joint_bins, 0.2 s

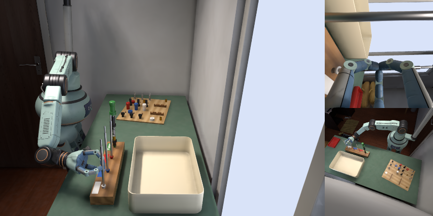R joints 80 87 47 111 76 -106, 334 -705 155, 97 -25 2, -15 -50 86, 4, tips 0 -7 133, 6 3 133, -13 8 133. Torso joints 319. Base. Camera 528 -1519 776, 3 91 -41, 100 -2 3

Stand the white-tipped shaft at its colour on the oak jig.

128 131 124 128 128 129 0 128 128 128 128 128 128 128 128 128 128 128 128 128
